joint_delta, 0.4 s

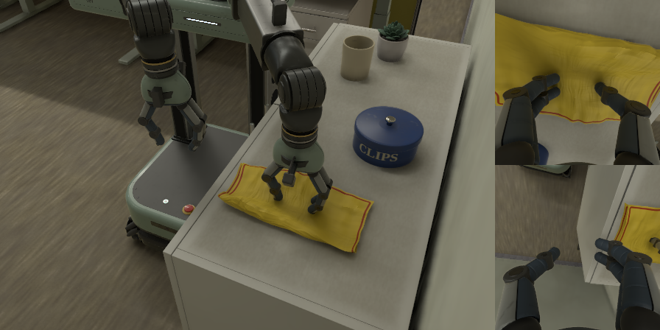R joints -44 91 224 1 -87 -59, 518 294 898, 3 6 -100, -23 97 5, 52, tips 0 -35 145, 12 34 147, -12 34 146. L joints 39 83 164 0 -83 56, 500 537 818, 0 1 -100, 8 -100 -1, 52, tips 0 35 146, 12 -34 147, -12 -34 146. Torso joints 623. Camera 1055 714 1438, -66 -33 -68, -42 91 -3

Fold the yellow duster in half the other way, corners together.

R496499487518519339501t500500500i500500500m500500500 L496498490499500708501t500500500i500500500m500500500
